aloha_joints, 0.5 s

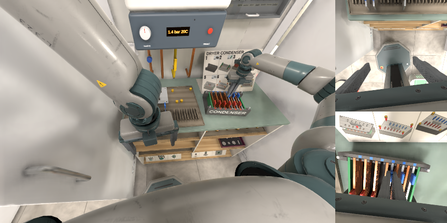R joints 74 69 -81 86 -96 83 -147, 583 -561 82, 0 0 -100, -28 -96 0, 6. L joints 147 -5 -122 142 -61 29 -69, 280 -2 233, 0 0 -100, 0 -100 0, 128. Torso joints 756. Camera 127 -20 634, 59 -13 -80, -22 -97 0
[2.569, -0.085, -2.131, 2.480, -1.058, 0.506, -1.196, 1.00, 1.285, 1.196, -1.409, 1.498, -1.670, 1.455, -2.557, 0.05, 0.756]

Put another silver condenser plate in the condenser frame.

[2.569, -0.085, -2.130, 2.480, -1.057, 0.506, -1.196, 1.00, 1.284, 1.195, -1.409, 1.497, -1.670, 1.454, -2.557, 0.19, 0.756]
